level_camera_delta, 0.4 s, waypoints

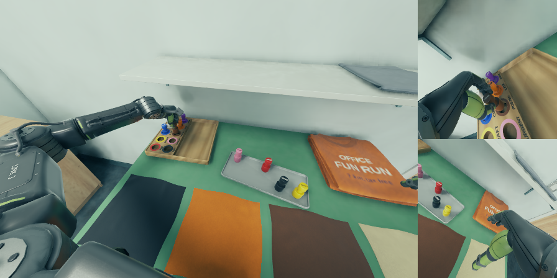R 441 287 111, 0 100 0, 31 0 95, 96, tips 15 -12 123, 21 106 124, 4 106 125, -13 107 122, -28 104 102. L -176 416 583, 3 97 22, -14 22 -96, 20, tips 16 -27 124, 24 -61 126, 7 -63 125, -10 -43 56, -22 -41 51. Base. Head 18 42. Camera 511, 0 67 74, 100 0 0

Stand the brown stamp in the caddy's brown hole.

R500500500 L503504501497500502485t501489497i500507498m500504499r500500500l500500500 B500500500
